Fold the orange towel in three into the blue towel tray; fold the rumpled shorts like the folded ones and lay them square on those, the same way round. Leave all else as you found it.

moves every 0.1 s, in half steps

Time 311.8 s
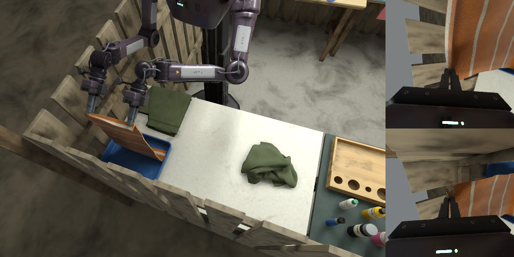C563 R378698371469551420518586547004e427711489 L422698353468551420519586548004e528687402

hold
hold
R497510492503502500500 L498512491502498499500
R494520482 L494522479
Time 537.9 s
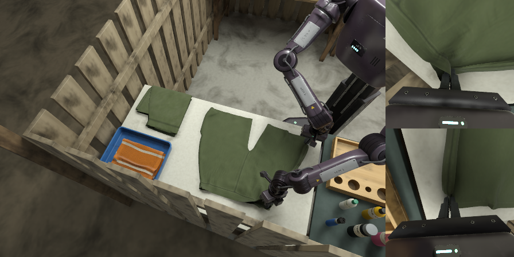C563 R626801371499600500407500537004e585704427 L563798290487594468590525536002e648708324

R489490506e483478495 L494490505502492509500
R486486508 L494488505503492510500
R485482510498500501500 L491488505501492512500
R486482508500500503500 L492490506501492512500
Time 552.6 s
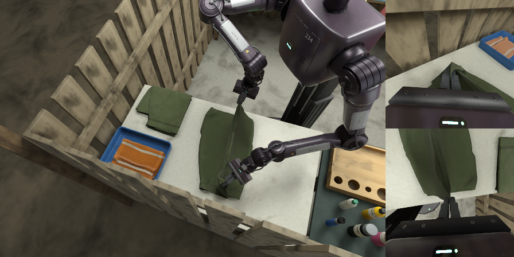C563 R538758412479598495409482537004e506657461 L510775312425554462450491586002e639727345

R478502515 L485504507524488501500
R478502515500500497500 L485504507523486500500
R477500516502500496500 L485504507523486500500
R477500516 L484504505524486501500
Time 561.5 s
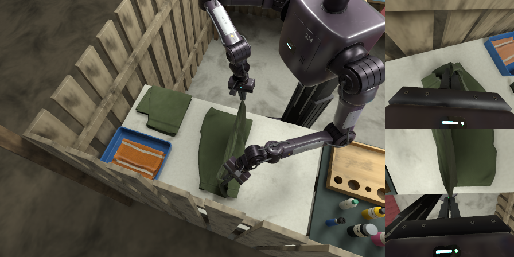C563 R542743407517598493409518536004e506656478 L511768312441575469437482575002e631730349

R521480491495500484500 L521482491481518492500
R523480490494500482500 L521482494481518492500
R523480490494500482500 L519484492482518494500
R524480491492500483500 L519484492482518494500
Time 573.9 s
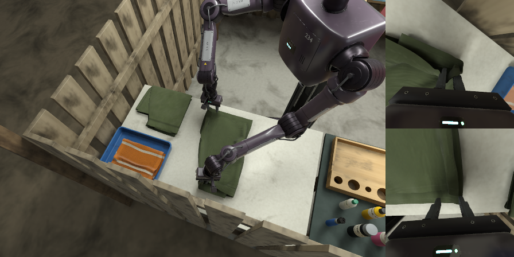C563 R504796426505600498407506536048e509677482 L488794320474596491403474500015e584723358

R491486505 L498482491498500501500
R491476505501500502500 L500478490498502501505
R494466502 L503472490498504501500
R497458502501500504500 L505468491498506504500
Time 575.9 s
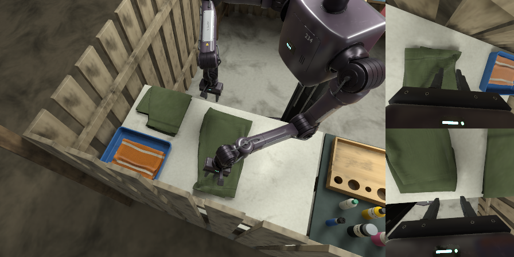C563 R503765423500600500407500536051e507660488 L497769320467594489407470521030e598729360

L501500502
hold
hold
R503508495500486500500
R507514489500472500497
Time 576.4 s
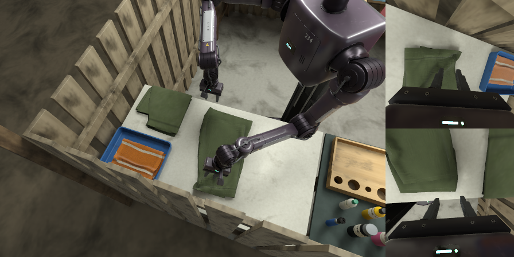C563 R504766423500600500405500532051e507660487 L497768320467594489407470521030e598729360

R510518487498468501500
R510518487498468501500
R510516490498468501500
R510516490498470501500
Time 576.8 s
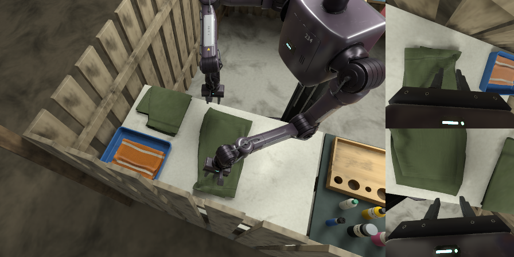C563 R505769420500600499400500508048e507662484 L497769320467594489407470521030e598729360

R509518488498470501500
R509518488500470500500e497502477
R510516490500470500500e497498477
R510516490498472501500
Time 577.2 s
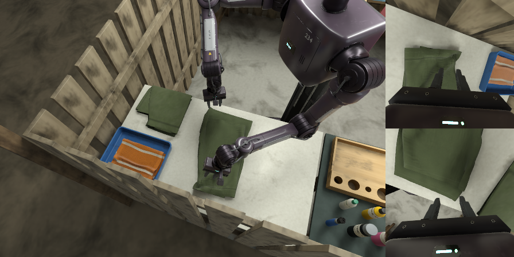C563 R507773417500600498401500485048e506662480 L496768320467594489407470521030e598729360

R510518490498472501500
R510518490500472503500
R508518491500472503500
R508518491498474501497
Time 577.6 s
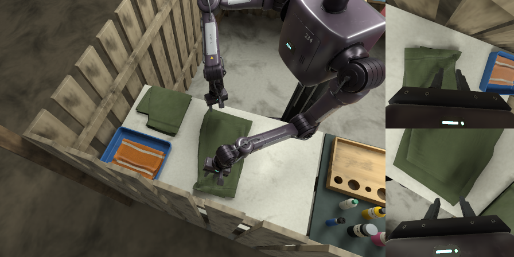C563 R509777415499600498407498464048e506663476 L497769320467594489407470521030e598729360

R507516492498474501500
R508516491498474501500
R509518493498474501500
R509518493498476501500e502518496
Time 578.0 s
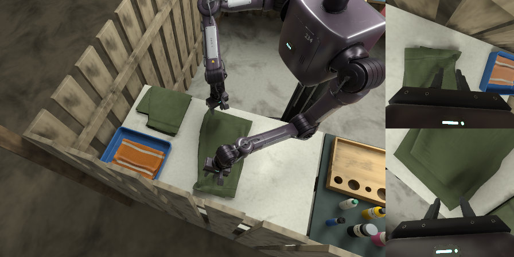C563 R510781413499600497416497446045e506665473 L497769320467594489407470521030e598729360

R508518491498476501500e503524498
R508518494500476503500e501512492
R508518494498476504500e501510489
R508518494498476501500e502514493
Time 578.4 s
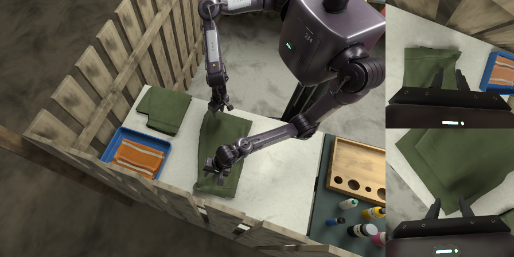C563 R512785411498600495427495432045e506668472 L497769320467594489407470521030e598729360

R508518494498478501500e502514493
R509518495498478501500
R509518495500478503500
R508518494500480503497
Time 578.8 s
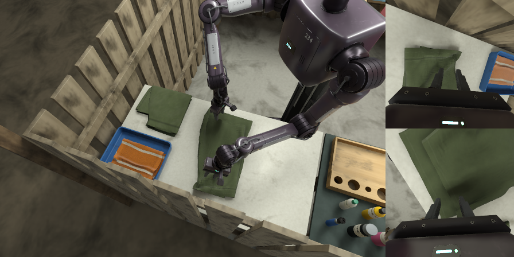C563 R513789410498600494440494420045e507671470 L497769320467594489407470521030e598729360

R508518494498480501500e503516498
R509518495497480502500e505524506
R508518497498480504500e504520499
R506518495500482503500
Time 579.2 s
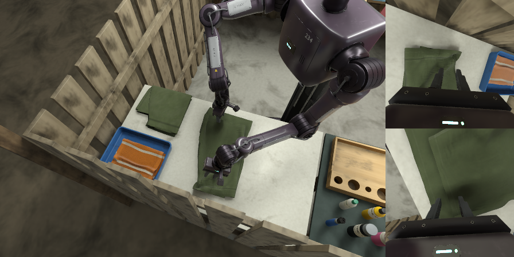C563 R515793409497600493453492412042e507675469 L497768320467594489407470521030e598729360

R506518495498482501500
R508518497498484501500e504516499
R504512499498490501500
R503504500
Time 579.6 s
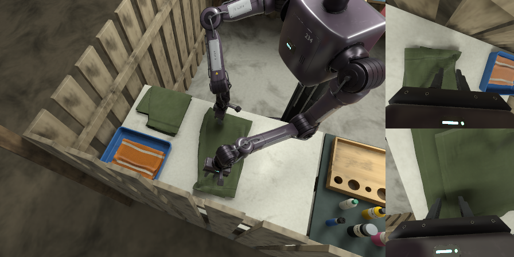C563 R516797408497600492463491407042e508677469 L497768320467594489407470521030e598729360

hold
hold
R503504500
R501508502
R501512502
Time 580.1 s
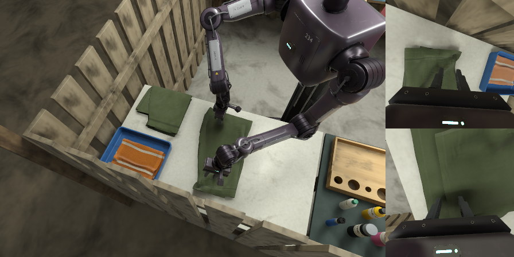C563 R516797408497600492464491407042e508678468 L497769320467594489407470521030e598729360

R503512500
R503512500
R500508500500500500492
R499504498
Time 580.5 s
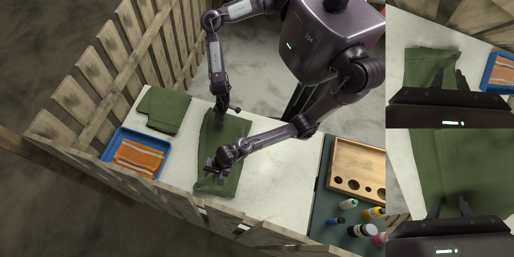C563 R516800408497600492464491407042e509679468 L497769320467594489407470521030e598729360

R499502496500500500484
R499500493
R499498493500500500476
R499498493
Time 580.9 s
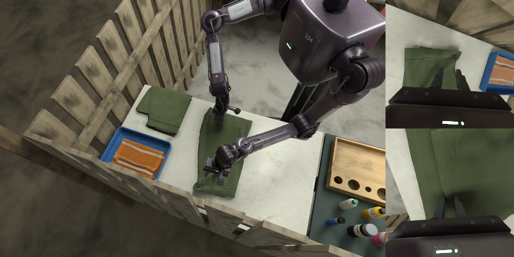C563 R515800407497600492464491407018e509680467 L497769320467594489407470521030e598729360

R499500493498500501492
R498500494
R499500496501500502495
R499500496501500502495
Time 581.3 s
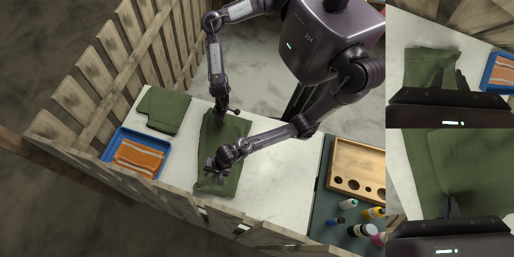C563 R514799405497600491464491407003e509680465 L497768320467594489407470521030e598729360

R499502496
hold
hold
hold
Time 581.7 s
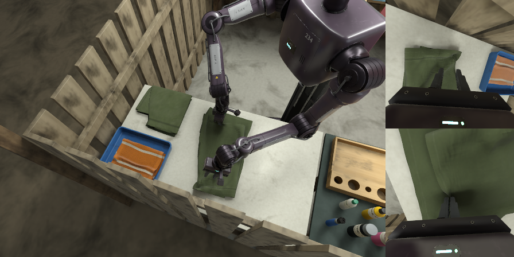C563 R514799404496600492464491407003e509680465 L497769320467594489407470521030e598729360

R502494503
R502486503
R502484503
R504484505
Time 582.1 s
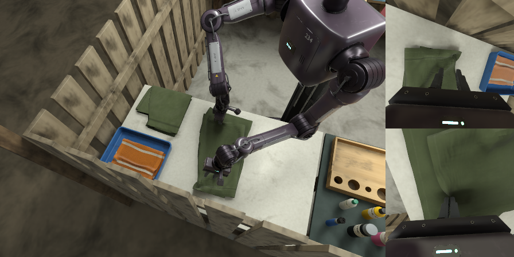C563 R515796404496600492464491407003e509678466 L496769320467594489407470521030e598729360

R505484506
R505486506
R505488506
R505490506
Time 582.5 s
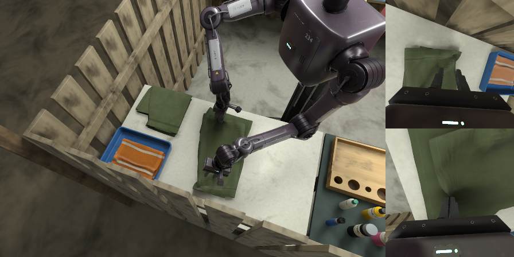C563 R515793406496600492464491407003e508676468 L497769320467594489407470521030e598729360

R505492506
R506492508
R507492509
R509494511
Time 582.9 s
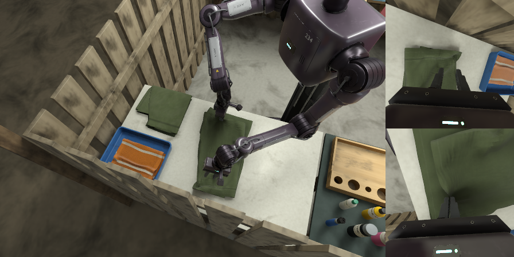C563 R516792407496600492464491407003e508675470 L497769320467594489407470521030e598729360

R510496513
R508496514
R508496514
R510496513
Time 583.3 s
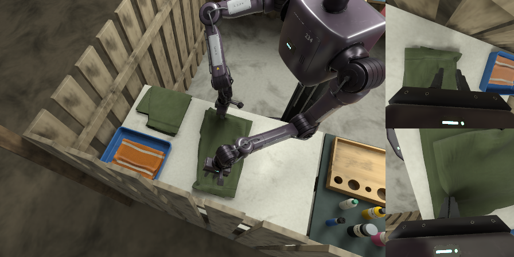C563 R518791410496600492464491407003e507675472 L497769320467594489407470521030e598729360

R507498512
R507500512
R509500511e498492504
R507502509
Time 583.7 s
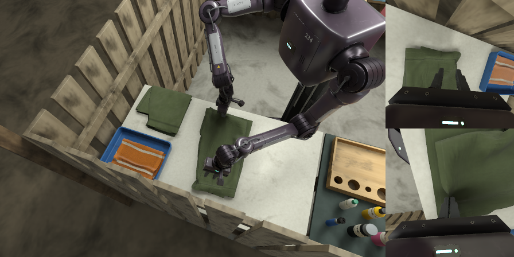C563 R519791412496600492464491407003e507674474 L497768320467594489407470521030e598729360

R506502508
R507504509
R507506509
R507508509
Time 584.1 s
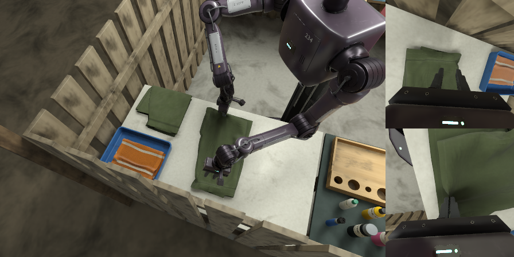C563 R520792414496600492464491407003e507674475 L497769320467594489407470521030e598729360

R505510509
R505510509
R506510508
R505512506e505516509
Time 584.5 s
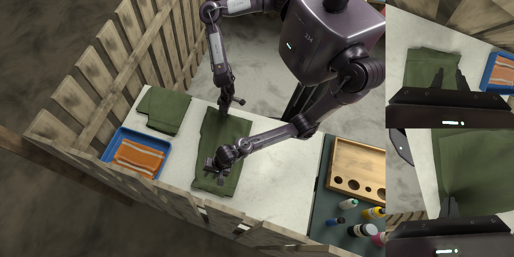C563 R521794416496600492464491407003e508675476 L497769320467594489407470521030e598729360

R504508505
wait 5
R500500500
hold
R501500502
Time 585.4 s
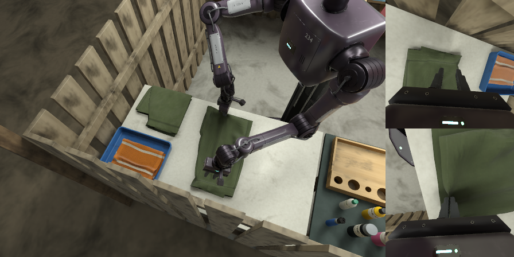C563 R521795416496600492464491407003e508677477 L497769320467594489407470521030e598729360

hold
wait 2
R501504502
R501508502
R502510503
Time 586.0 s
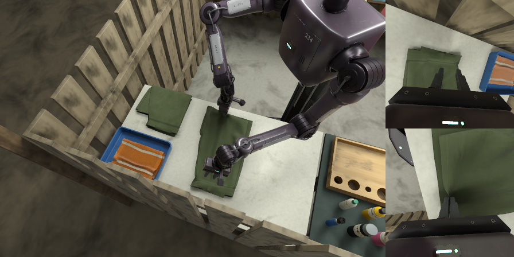C563 R521796416496600492464491407003e508677477 L497769320467594489407470521030e598729360

R502510503
R502510503
R502508503500500500517
R504504505
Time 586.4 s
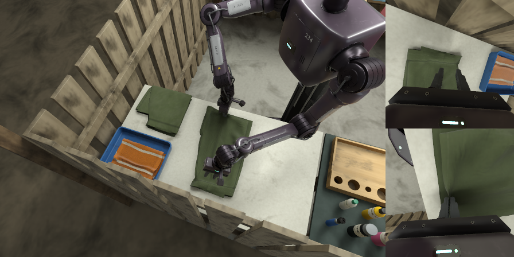C563 R521797417497600492464491407003e509678477 L497769320467594489407470521030e598729360

R506502508500500500527
R506500511
R504498512500500500525
R503498510
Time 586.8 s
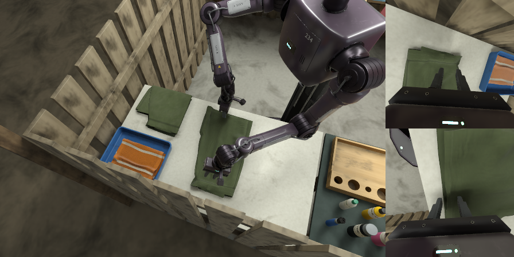C563 R522797419497600492464491407037e509678478 L497768320467594489407470521030e598729360

R505498509500500500507e502504516
R505496506
R505494506500500500504
R504490505
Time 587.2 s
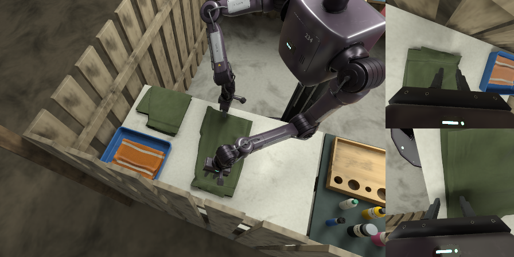C563 R523796420497600492464491407049e509678481 L497769320467594489407470521030e598729360

R502484503500502500504
R501474502
R501466502500502500504
R501464502500504500500
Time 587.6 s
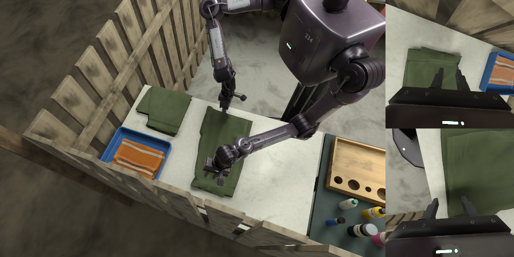C563 R523790421497600492462491408057e509675483 L497769320467594489407470521030e598729360

R501464502500506500503
R502464499500506500500
R499466496499506498503
R494466492499510498500
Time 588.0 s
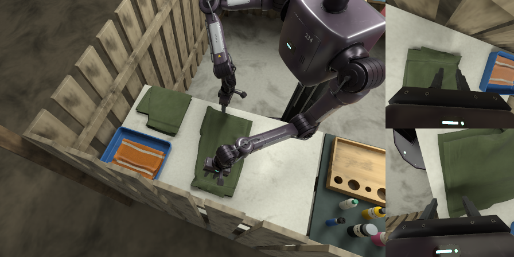C563 R522782420497600491457491410063e508672486 L497769320467594489407470521030e598729360

R490464487497512500503
R485462484497514500500
R482462481497516500500
R480462478497518500500e495478494
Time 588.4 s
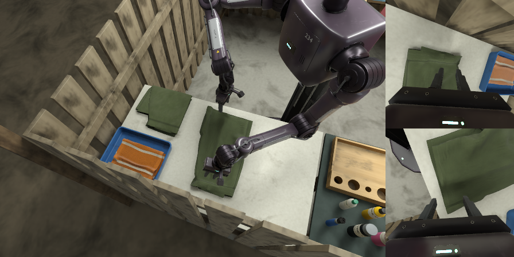C563 R519774416496599489447489416066e508668487 L497768320467594489407470521030e598729360

R477460475497520500504
R475460471496522498500
R476462473494522499500
R488476484497514500500
